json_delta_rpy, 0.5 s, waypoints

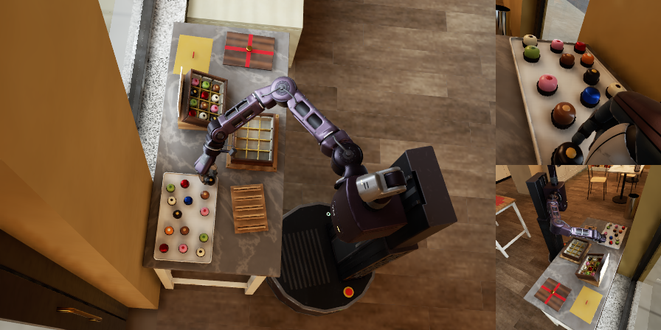R 486 -266 851, -19 33 -93, 87 50 0, 14, tips 13 21 105, 13 59 106, 6 37 62, -8 34 55, -18 33 50. Base. Camera 610 319 2683, -14 -32 -94, -98 20 8

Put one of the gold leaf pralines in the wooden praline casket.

{"arm": {"position": {"x": -0.5, "y": -0.6, "z": -2.0}, "rotation": {"roll": -0.1, "pitch": 0.0, "yaw": 0.0}, "grip": 0.00, "thumb": {"thumb_x": 0.1, "thumb_y": 6.4, "thumb_z": -0.9}, "index": {"index_x": -0.2, "index_y": -7.4, "index_z": -0.8}, "middle": {"middle_x": 0.0, "middle_y": 0.1, "middle_z": -4.1}, "ring": {"ring_x": 0.0, "ring_y": 1.0, "ring_z": -4.6}, "little": {"little_x": 0.9, "little_y": 0.6, "little_z": -2.5}}, "base": {"forward": -0.1, "left": -0.1, "turn_left": 0.0}}
